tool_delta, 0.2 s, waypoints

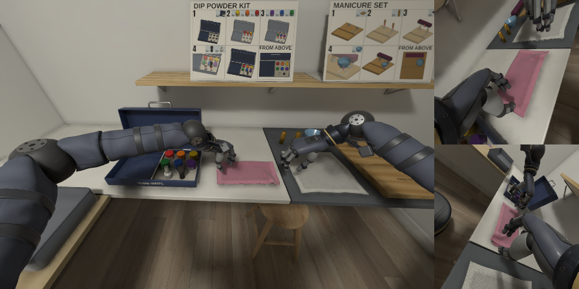R 274 391 392, -11 99 4, -99 -11 12, 30, tips 15 24 124, 24 69 126, 7 69 126, -10 40 66, -21 39 59. L 34 416 428, 11 99 -4, -66 4 -75, 33, tips 15 -23 124, 24 -71 125, 7 -71 125, -10 -40 66, -21 -39 60. Base. Head -4 36. Camera 495, 0 59 81, 100 0 0

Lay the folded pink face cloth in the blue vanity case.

R505491490503499517501t500500500i500500500m500501500r500500499l500500500 L507487503497498517502t500501500i500499500m500499500r500500501l500500500 B500500500
